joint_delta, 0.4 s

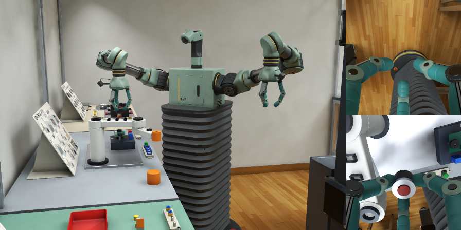R joints 114 31 -100 89 -108 114 24, 522 -159 242, -1 -1 -100, -100 7 1, 27, tips 0 -22 146, 20 11 146, -18 11 146. L joints 145 67 -128 83 -122 134 -56, 420 519 297, 0 0 -100, 95 -31 0, 34, tips 0 25 147, 22 -13 147, -21 -12 147. Torso joints 334. Base. Camera 1892 909 522, -85 -49 -18, -49 87 -1

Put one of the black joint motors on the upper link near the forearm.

R499321507334526501382485t500519491i477487486m523487486 L501500500502500501501499t500501501i500500500m500500500 B500500500
